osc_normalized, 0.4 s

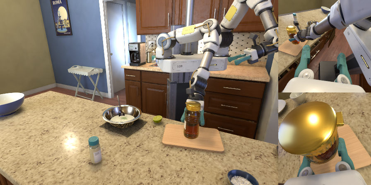R 546 -160 81, 71 -35 -61, -44 -90 0, 64. L 363 95 296, -16 -91 -38, -98 17 1, 72. Camera 1174 -409 442, -94 4 -33, 6 100 -3

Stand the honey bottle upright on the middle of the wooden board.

[-0.001, -0.004, -0.009, 0.000, 0.000, 0.000, -1.00, 0.000, 0.000, 0.000, 0.000, 0.000, 0.000, -1.00]
